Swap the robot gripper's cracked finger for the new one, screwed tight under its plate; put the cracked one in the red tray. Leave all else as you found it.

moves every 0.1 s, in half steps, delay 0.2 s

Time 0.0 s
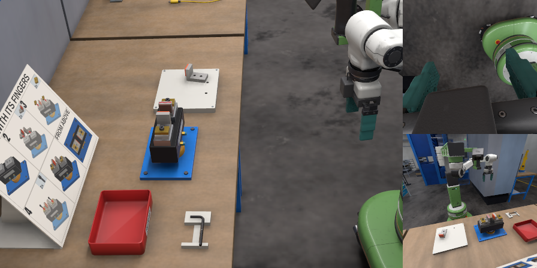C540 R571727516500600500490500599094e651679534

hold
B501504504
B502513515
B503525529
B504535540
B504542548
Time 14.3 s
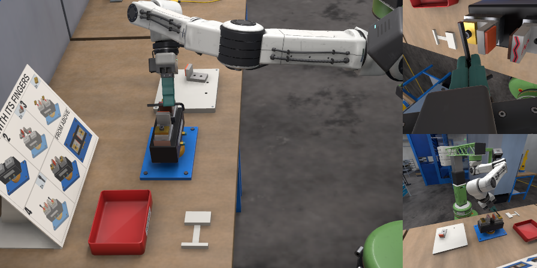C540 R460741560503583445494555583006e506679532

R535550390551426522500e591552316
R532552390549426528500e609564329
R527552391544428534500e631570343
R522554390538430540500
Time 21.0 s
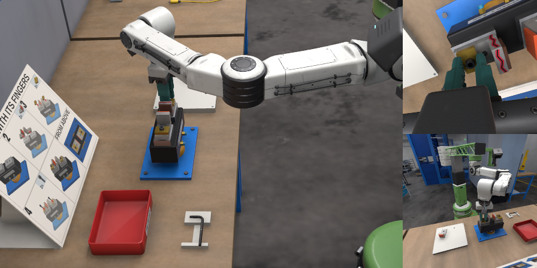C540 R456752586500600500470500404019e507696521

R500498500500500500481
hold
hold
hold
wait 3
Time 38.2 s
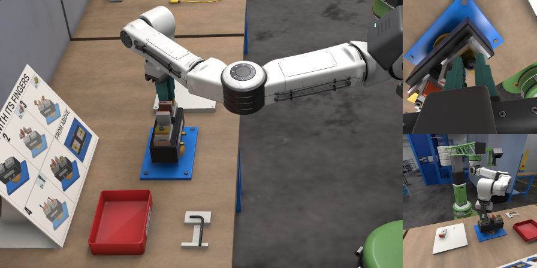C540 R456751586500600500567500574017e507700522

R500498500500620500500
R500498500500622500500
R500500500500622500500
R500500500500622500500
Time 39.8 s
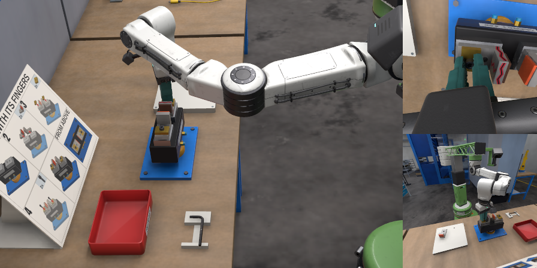C540 R456751586500600500526500403012e507702522

R500500500500380500500
R499500502500378500500
R499500502500378500500
R499500502502378501500e497434490
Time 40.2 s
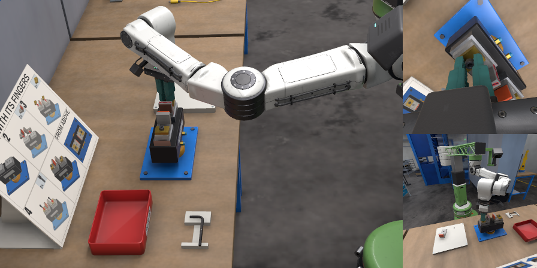C540 R456751586500600500589500454012e507705522

R499500502502378501500
R498498499500376500500
R498498499500378500500
R499498502500378500500
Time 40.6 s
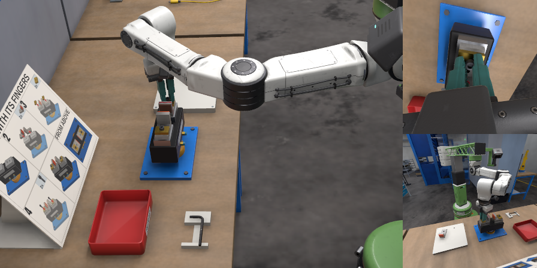C540 R456751586500600500591500541012e507698521

R500498500502378501500
R500498500502378501500
R500498500500378500500
R500498500500378500500
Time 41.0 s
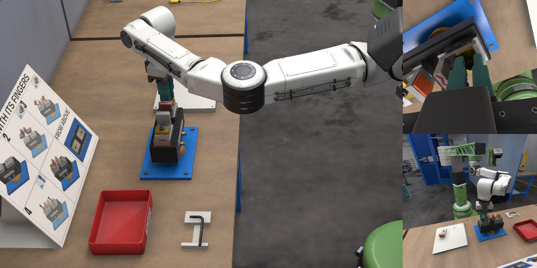C540 R456751586500600500526500597012e507700522

R499498502500380500500
R500498500500380500500
R500498500500378500500
R500498500502378501500
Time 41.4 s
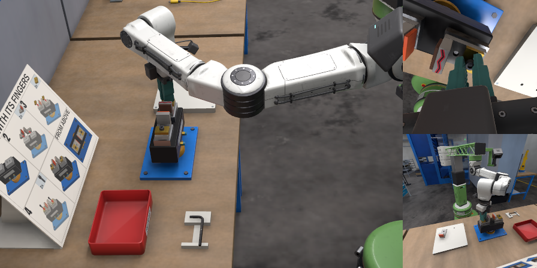C540 R456751586500600500442501581012e507703522

R499498502502378501500
R499498502500378500500e499432492
R499498502500386500510
R498498499500426500505
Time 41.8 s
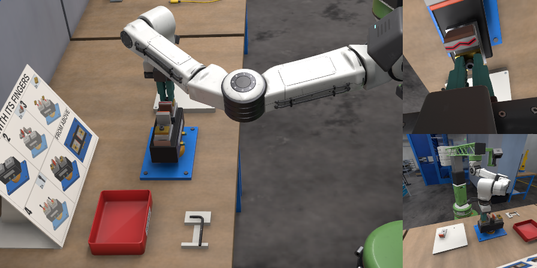C540 R456751586500600500400500506012e507706523

R498498499502472501500
R500498500
hold
Re500486503
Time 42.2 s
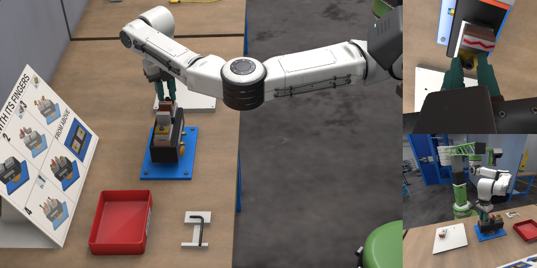C540 R456751586500600500407500462022e507698522

hold
hold
hold
hold
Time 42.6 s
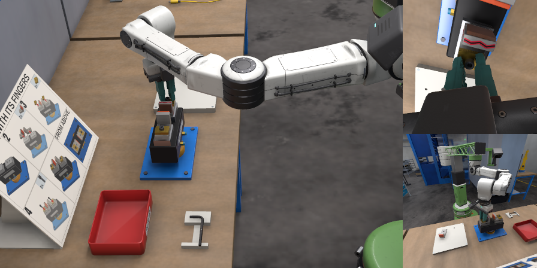C540 R456751586500600500407500463017e507697521

hold
R500500500500550500500
R500500500500600500500
R500500500500620500500
R502498501500620500500
R502498501500620500500
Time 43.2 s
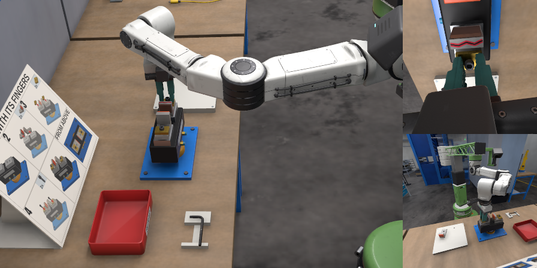C540 R456751586500600500400500508017e507697521

R500500500499622502500
R500500500499622502500
R500500500500622500500
R500498500500622500500
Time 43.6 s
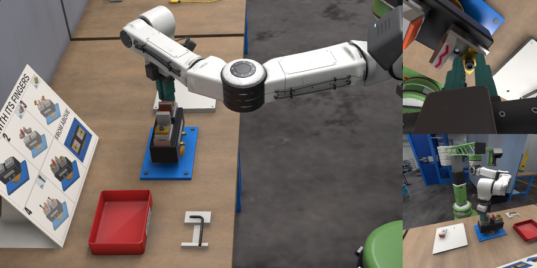C540 R456751586500600500443500582017e507699522

R500498500500622500500
R500498500500622500500
R500500500500620500500
R502500501499620502500
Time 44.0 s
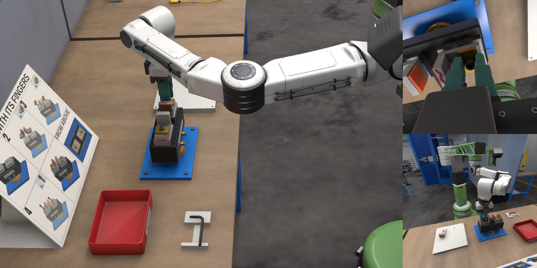C540 R456751586500600500529500596017e507700522

R502500501499622502500
R500500500500622500500
R501500498500622500500
R500498500500622500500
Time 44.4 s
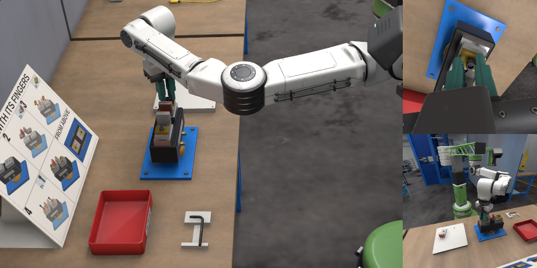C540 R456751586500600500592500538017e507701522

R500498500499622502500
R500500500499620502500
R500500500500620500500
R500498500500622500500
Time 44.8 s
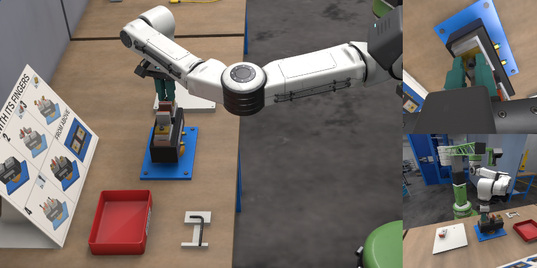C540 R456751586500600500588500452017e507701522

R502498501500614500483
R502500501500572500500
R500500500500528500500
hold
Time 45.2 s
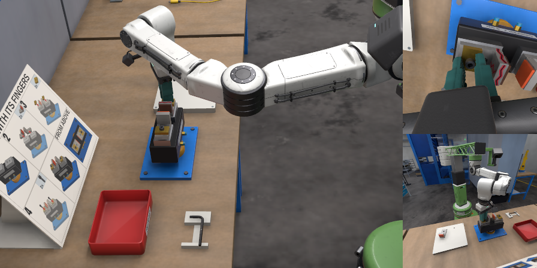C540 R456751586500600500525500403017e507702522

hold
hold
R500498500500490500500
R500498500500450500500
R500498500500406500500
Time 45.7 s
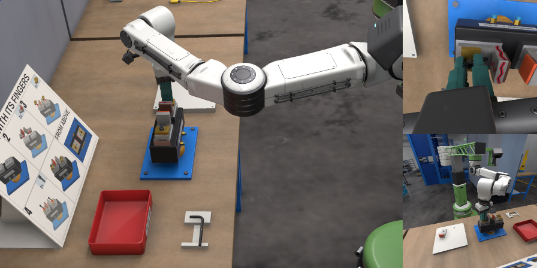C540 R456751586500600500519500402012e507702522

R500498500500384500500
R499498502500380500500
R499498502500378500500
R499498502500378500500
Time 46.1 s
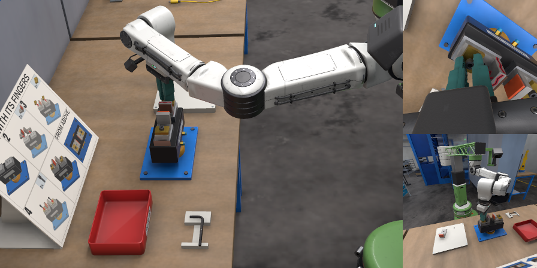C540 R456751586500600500569500428012e507704522

R499498502500378500500e497432490
R499498502499378502500
R498496499499376502500
R498496499502378501500
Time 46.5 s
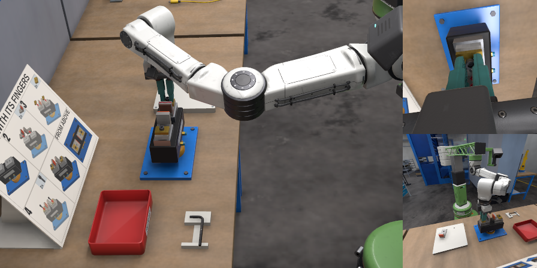C540 R456751586501600500600499507012e507701522

R499496502502378501500
R499496502500378500500
R499496502500378500500
R499496502500378500500
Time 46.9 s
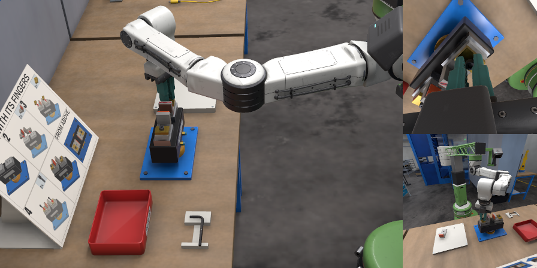C540 R456751586500600500556500583012e507699522

R500494500500380500500
R500494500502380501500
R500494500500378503500
R499494502500378500500
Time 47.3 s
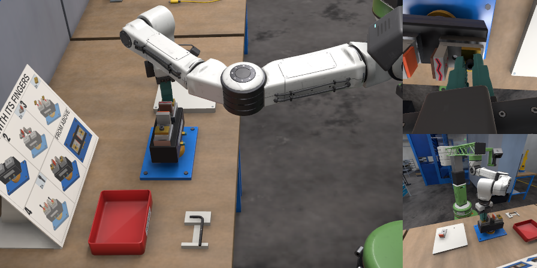C540 R456751586501600500471500596012e507702522

R499494502500378500500
R499494502500378500500
R500494500502378501500
R499494502502386501500
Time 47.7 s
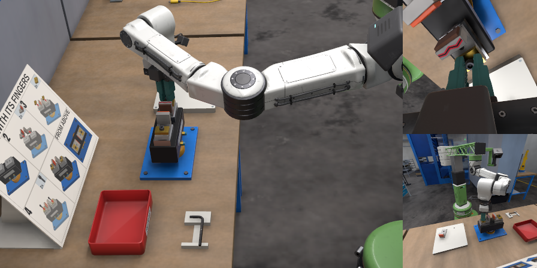C540 R456751586500600500407501538012e507705523

R497494500500428500500e498428489
Re499400484
R498494499500494503500
hold
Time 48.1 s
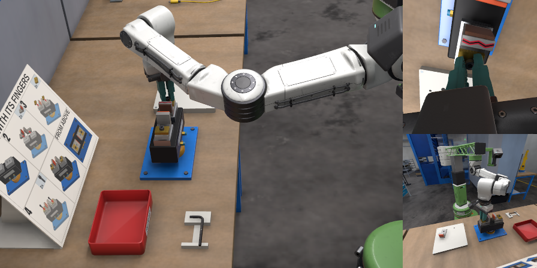C540 R456751586501600500406501465012e507703522

Re500486500
hold
hold
R498494499500500500510
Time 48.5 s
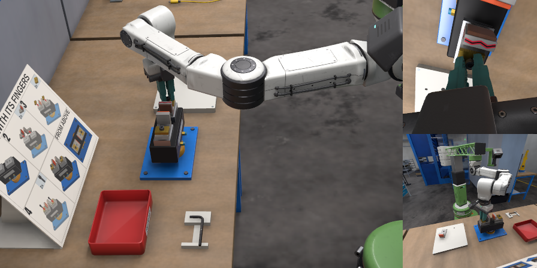C540 R456751586500600500407500463012e507696521

R498494499500500500506
hold
hold
hold
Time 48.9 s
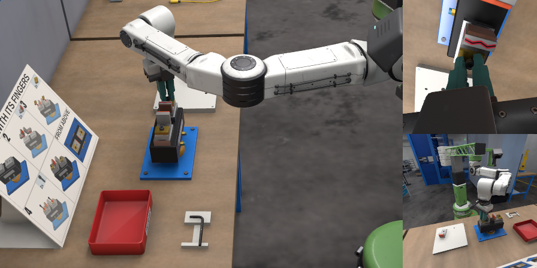C540 R456751586500600500407500462013e507696521

R502500501500502500500
R502500501500510500500
R500500500500548500500
R500502500500588500500
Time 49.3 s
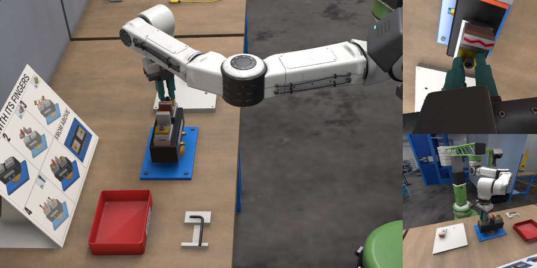C540 R456750586500600500407500463018e507695521

R500502500500608500500
R502500501500614500500
R502500501500614500500
R500500500500614500500
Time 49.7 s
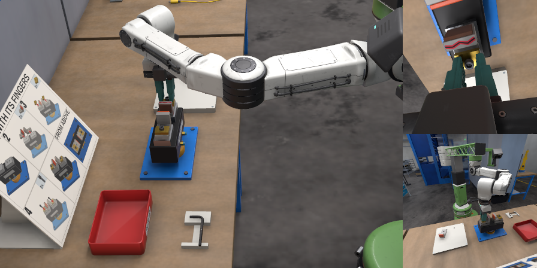C540 R456750586500600500403500525018e507697522

R500500500500614500500
R500500500500614500500
R502500501500616500500
R500500500499608502482
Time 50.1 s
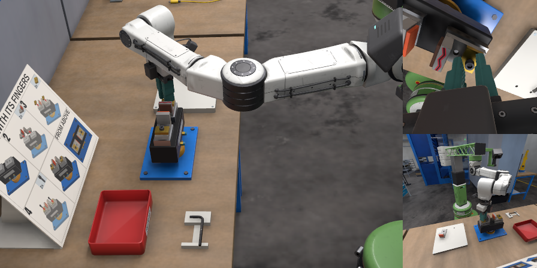C540 R456750586500600500454500589018e507698522

R500500500499568502500
hold
R501500498500504500500
hold
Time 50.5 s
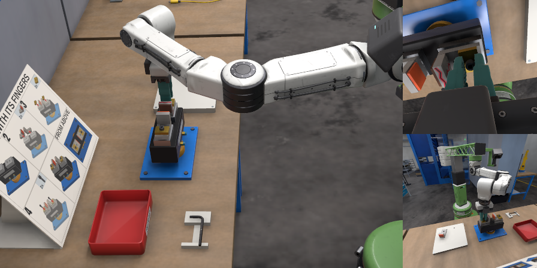C540 R456751586500600500514500599013e507699522

hold
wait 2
R502500501501452498500
R502498501501402498500
R502498501500382500500
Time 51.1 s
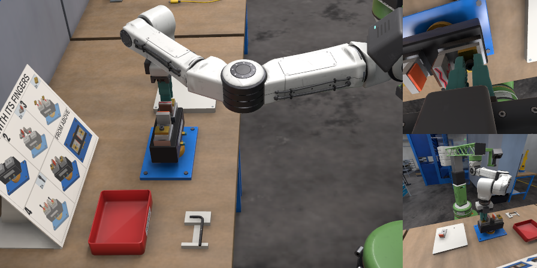C540 R456751586499600500515500599012e507699522

R502498501500382500500
R500496500500382500500
R500496500500380500500
R502498501500380500500
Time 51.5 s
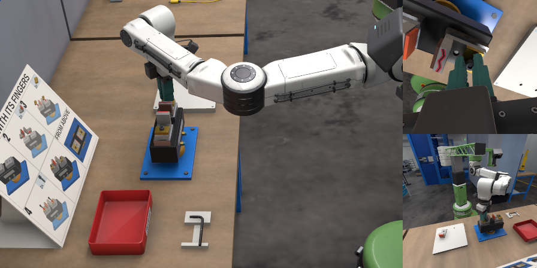C540 R456750586500600500441500581012e507702522

R499498502502390501500
R499498502502430501500
hold
R500500500500496500500
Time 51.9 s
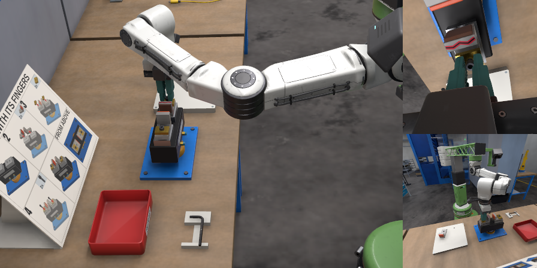C540 R456750586500600500400500509012e507705523

hold
R502496501
R500476500
R500460503
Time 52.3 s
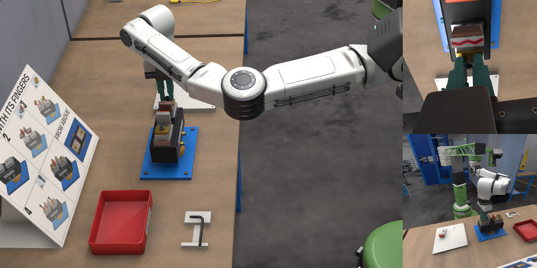C540 R456750586501600499400501497012e507705523

R508462516500504500500
R520480537500510500500
R535500565500516500500
R546518587500522500500
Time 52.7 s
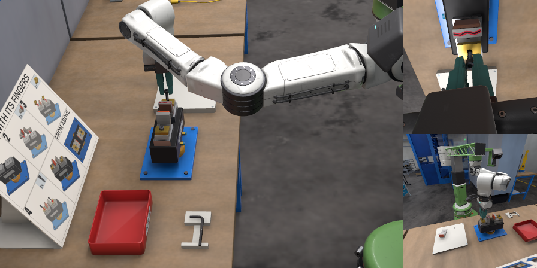C540 R456744588500600500400500498012e506702524

R552532599500526500500e492514563
R553540600500528500500e494514567
R553548600500528500500e498522568
R552552599500526500500e502528568
